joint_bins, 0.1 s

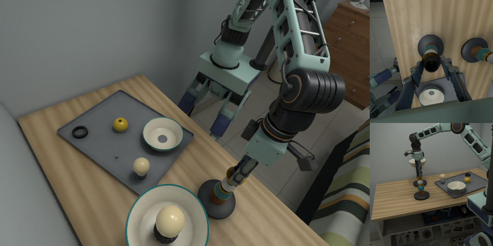R joints -26 41 13 69 -10 70 -55, 539 328 225, 2 0 -100, 100 6 2, 48. Torso joints 327. Camera 859 290 667, -59 -29 -75, -60 78 17

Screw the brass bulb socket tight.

133 131 138 125 122 132 86 89 128
